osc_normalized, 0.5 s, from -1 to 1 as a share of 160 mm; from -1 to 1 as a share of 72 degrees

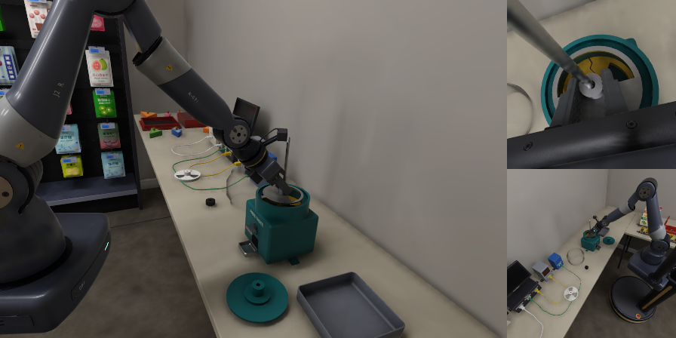R 598 200 182, 64 23 -73, 34 -94 -1, 25. Camera 439 -480 518, 10 92 -39, 99 -9 5

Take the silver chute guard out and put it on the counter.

[-0.006, 0.002, 0.566, 0.000, 0.000, 0.000, 0.69]
